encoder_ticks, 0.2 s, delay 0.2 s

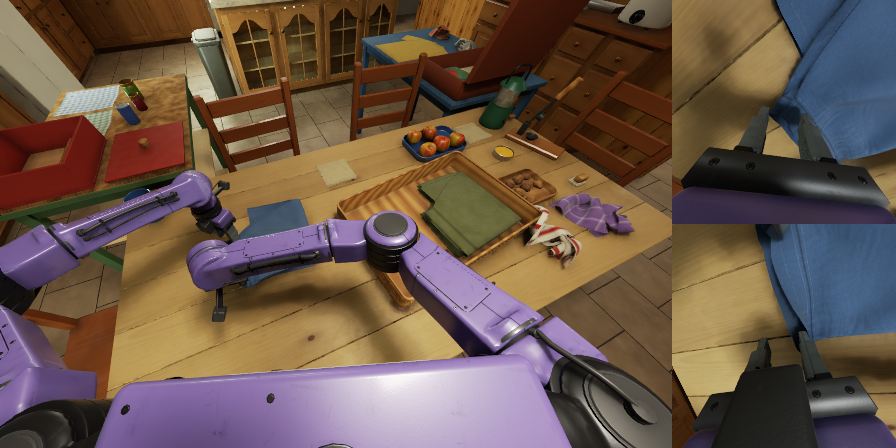R joints 76 -21 83 74 -91 -86 108, 357 267 58, 20 23 -95, 30 -94 -17, 42. L joints 87 61 78 98 -67 -90 -141, 510 310 56, 0 0 -100, -43 -90 0, 42. Torso joints 708. Base. Camera 122 -4 652, 57 -4 -82, -6 -100 0
2914,1809,2987,2887,1014,1074,3272,42,3042,2739,2931,3164,1287,1021,444,42,708,0,0,2048

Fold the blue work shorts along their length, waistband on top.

2932,1820,3011,2908,1037,1042,3284,42,3066,2741,2937,3174,1316,987,462,42,708,0,0,2048
